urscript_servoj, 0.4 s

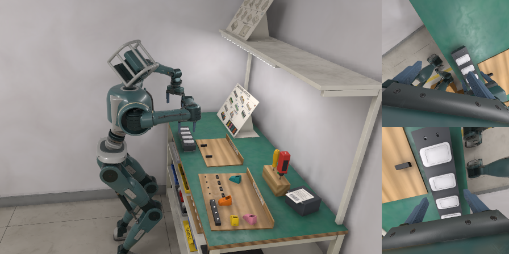R joints 94 -2 -98 87 -86 82 -1, 391 95 84, 0 0 -100, -100 1 0, 86. L joints 134 66 -117 127 -68 91 -77, 337 260 213, 0 0 -100, 72 -70 1, 110. Torso joints 340. Base. Camera -8 -1767 997, 20 88 -42, 98 -20 5
servoj([1.6371, -0.0271, -1.7139, 1.5161, -1.4997, 1.4303, -0.0243]) # right
rq_move(57) # right
servoj([2.3374, 1.1451, -2.0390, 2.2216, -1.1892, 1.5815, -1.3356]) # left
rq_move(0) # left
set_torso([0.340])
set_base([0.000, 0.000, 0.0000])

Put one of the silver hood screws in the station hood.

servoj([1.6808, 0.2266, -1.7003, 1.8056, -1.4929, 1.4467, -0.0931]) # right
set_base([0.000, 0.000, 0.0002])
